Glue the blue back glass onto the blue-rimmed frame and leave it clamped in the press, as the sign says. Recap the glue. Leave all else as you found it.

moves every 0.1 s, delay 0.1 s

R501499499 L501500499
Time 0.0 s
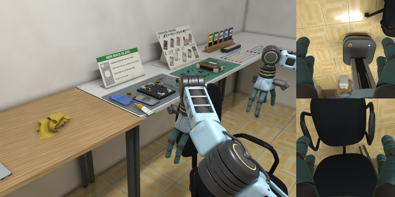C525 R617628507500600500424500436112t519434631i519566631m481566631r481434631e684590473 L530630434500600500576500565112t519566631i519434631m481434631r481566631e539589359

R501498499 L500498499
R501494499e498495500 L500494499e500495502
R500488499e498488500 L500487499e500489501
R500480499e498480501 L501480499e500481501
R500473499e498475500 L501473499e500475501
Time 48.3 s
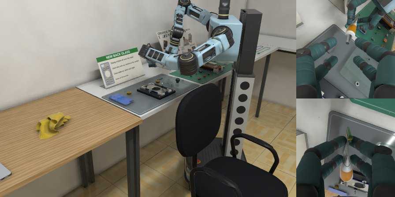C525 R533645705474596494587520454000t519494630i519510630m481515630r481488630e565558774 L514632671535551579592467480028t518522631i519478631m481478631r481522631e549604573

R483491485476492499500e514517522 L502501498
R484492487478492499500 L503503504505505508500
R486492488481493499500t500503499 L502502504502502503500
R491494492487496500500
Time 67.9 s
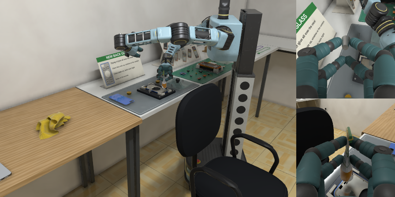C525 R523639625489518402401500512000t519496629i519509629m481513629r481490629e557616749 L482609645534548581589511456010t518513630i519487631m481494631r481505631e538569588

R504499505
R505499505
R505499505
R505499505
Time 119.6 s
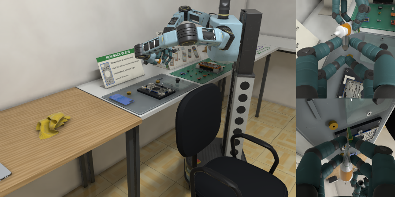C525 R525638688481582447572475435000t519495630i519510630m481515630r481488630e570571783 L509627662535547581589511455011t518513630i519487630m481494631r481505631e545568576

R503509528520471519500 L511511519
R502506518513481512500 L507507512
R502503510508490507500
hold
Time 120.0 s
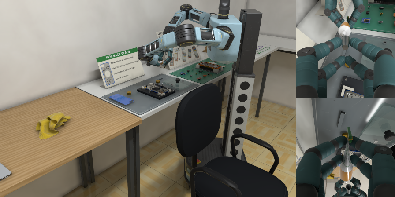C525 R525641696479588457590500456000t519495630i519510630m481515630r481488630e571569784 L512630668535547581589510455011t518513630i519487630m481494631r481505631e544569577

hold
hold
hold
hold
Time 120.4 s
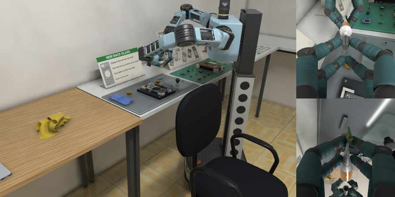C525 R525641697478589459591504460000t519495630i519510630m481515630r481488630e571569784 L513631668535547581589511455011t518513630i519487630m481494631r481505631e543569578

hold
R500500500 L500499499
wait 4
L500503502502503497500t500493497i500512495m500514493r500486492
L500505504503505495500t500492497r500485492
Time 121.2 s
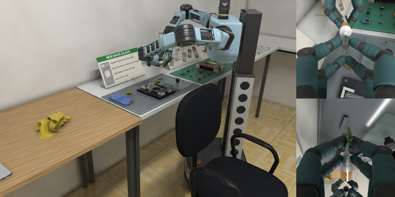C525 R525641697478589459591504460000t519495630i519510630m481515630r481488630e571569784 L512631668535547581589511455011t518513630i519487630m481494631r481505631e543569578

L500507507502508494500i500513495
L501507510500510495500m500515493
L503506512498511495500
L504505513497511496500
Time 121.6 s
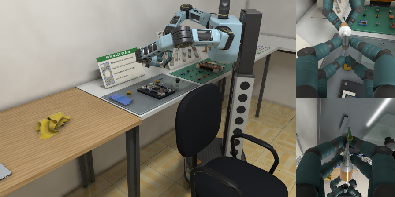C525 R525641697478589459591504460000t519495630i519510630m481515630r481488630e571569784 L512632670543544579586507449010t518513630i519487630m481494631r481505631e540572582

L504505513497511496500
L504504512497510496500
L504504509
L503502507
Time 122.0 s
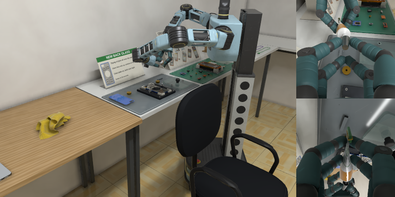C525 R525641697478589459591504460000t519495630i519510630m481515630r481488630e571569784 L513634673554544572580501440010t518513630i519487630m481494631r481505631e536574591

L503502504
R502499499 L503501503
L503501501
hold
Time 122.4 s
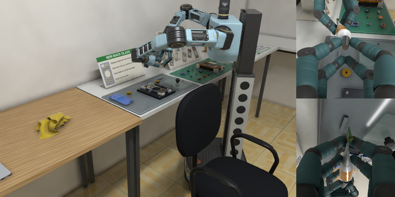C525 R525641697478589459591504459000t519495630i519510630m481515630r481488630e571569784 L514635675557544570578500437010t518513630i519487630m481494631r481505631e535575593

L503500500
L503500500
L504500500
L504500499
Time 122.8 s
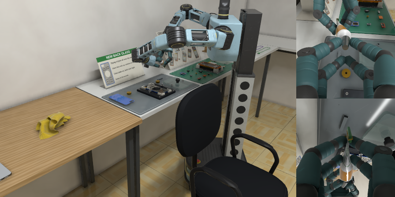C525 R525641697478589459591504459000t519495630i519510630m481515630r481488630e571569784 L514635675557544570578500437010t518513630i519487630m481494631r481505631e535575593

Ri501495498m501491496r501509496 L504500499501497502500
L504500499502493503500
L504500499503490504500
L504500499504489504500
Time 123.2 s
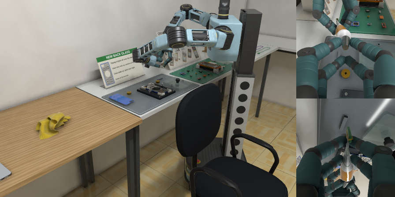C525 R525641697478589459591504460000t519495630i519510630m481515630r481489630e571569784 L515635675555544571579501439010t518513630i519487630m481494631r481505631e536574591

L504500499504489505500
L503500499503489505500
L502500500502491504500
L502500500502493503500
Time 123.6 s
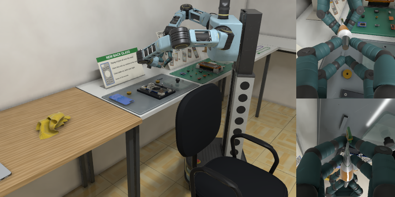C525 R525641697478589459591504460000t519495630i519510630m481515630r481489630e571569784 L515635675544543579586507449010t518513630i519487630m481494631r481505631e539574584

L501500501
hold
hold
hold
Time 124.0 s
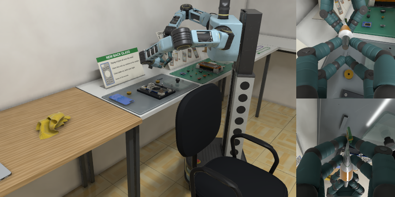C525 R525641697478589459591504460000t519495630i519510630m481515630r481488630e571569784 L515636675538543582588510454010t518513630i519487630m481494631r481505631e540574581

hold
L501500502502503504500
L500500504505507511500
L498500506513515526500
L495498507520522541500t500494498i501510496m500513494r500487494e497514503
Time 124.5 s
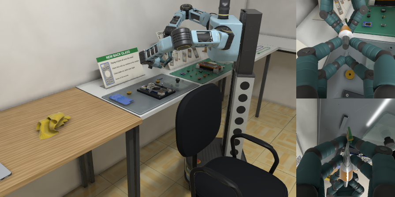C525 R525641697478589459591504459000t519495630i519510630m481515630r481488630e571569784 L515636676538543582587514453010t518513630i519487630m481494631r481505631e540574582

L494496507525528552500t500497499i501506498m500508496r500492496e497516503
L495494508528531558500t500496499i501507497m500510495r500490495e497517503
Rt499504498i501494498m501491497r501509496 L497492508529532560500t500495499i501509497m500511495r500488495e498518501
Ri501494498m501491497r501509496 L498491508530533561500t500493498i501510496m500513494r500487494e498515501
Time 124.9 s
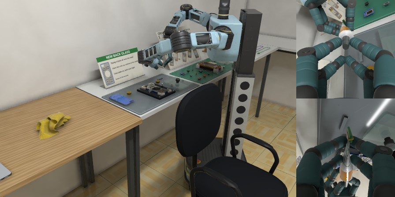C525 R525641697478589459591504459000t519495630i519510630m481515629r481488630e571569784 L513635678540542582556560442011t519514630i519487630m481494631r481505631e539579582

Ri501495498m501490496r501509496e499500499 L500490507530533562500t500492497i501511495m500514493r500486493e500515500
Ri501494498m501490496r501508496 L502489507530533562500i501512495m500515492r500485492e501514499
Ri501494498m501490497r501508497 L504489506530532562500i501512495e502512497
L506489504530532561500i501512495e502514497
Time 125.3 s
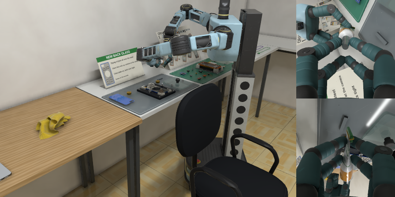C525 R525641697478589459591504459000t518495629i519511630m481515630r481488629e571569784 L513632680541542581478591464010t519513630i519487630m481494631r481505631e540584582

L508490503530533561500i501512495e503512496
L510491502529533561500
L511493501529533561500
L512494499530533561500
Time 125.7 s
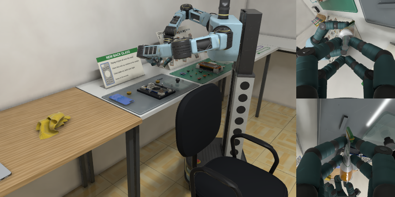C525 R525641697478589459591504459000t518495629i519511630m481515630r481488630e571569784 L514629681542543580427568502010t519513630i519487630m481494631r481505631e540587580

L513496498530533562500
L514498497530533562500
L513500496530533561500
L512502495530533561500i501512495
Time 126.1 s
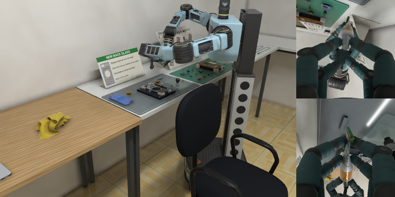C525 R525641697478589459591504459000t518495629i519511630m481515630r481488630e571569784 L518628680541545579410505543010t519513630i519487630m481494631r481505631e543591577

L511505494530534561500i501512495e509515492
L509507494530534561500i501512495
L508508494529533561500i501512495
L506509495530533561500i501512495
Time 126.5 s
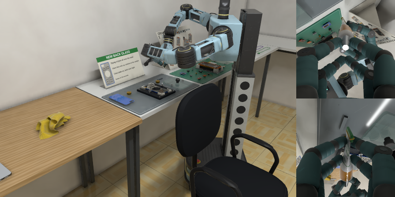C525 R525641697478589459591504460000t518495629i519511630m481515630r481488630e571569784 L521629678540546579455434560010t519513630i519487630m481494631r481505631e546597574

L504510495530533561500i502512495
L501511496530534561500i502512495
L499511497529533562500i502512495
L497511498530533562500i502512495e504517503
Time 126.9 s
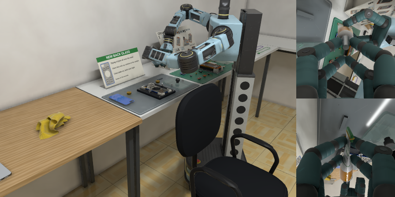C525 R525641697478589459591504460000t518495629i519511630m481515630r481488630e571569784 L521632676538546580525411538010t519513630i519487630m481494631r481505631e549603573

L495510499530533562500i502512495
L494509501530534561500i502512495
L493507502529534561500i502512495
L492506503528532558500i502512495
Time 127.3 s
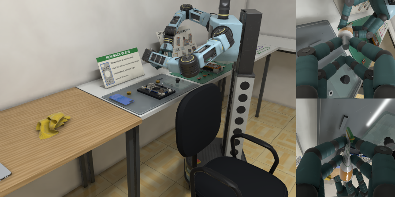C525 R525641697478589459591504459000t518495629i519511630m481515630r481488630e571569784 L519635676537544582581442495010t519513630i519487630m481494631r481505631e550608574

L494503503521524544500i502512495
L497502503i502512495
Li502512495
Li502512495
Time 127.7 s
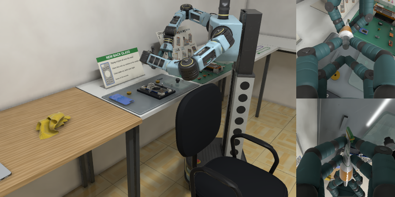C525 R525641697478589459591504459000t518495629i519511630m481515630r481488630e571569784 L517636676538543582593484466010t519513630i519487630m481494631r481505631e550611576

Rt500503498m500490495 Li502512495
Li502512495
Rt500505498i500491496m500487494r500510496 Lt500494498i502509497m500511495r500489495
Rt500510496i500485493m500481491r500517492 Lt500498499i501503499m500504498r500496498
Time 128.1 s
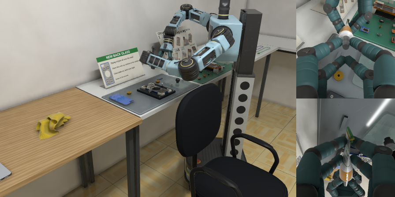C525 R525641697478589459591504459000t518495629i519510630m481515630r481488630e571569784 L517636676538543582592488464010t519513630i519487630m481494631r481505631e550611577

Rt500510495i500484492m500480490r500519491 Lt500501500i500499500m500499500r500501500
Rt500510495i500484492 Lt500503500i500497500m500497500r500503500
Lt500505500i500495500m500495500r500505500
Lt500507501i500493501m500490500r500512500
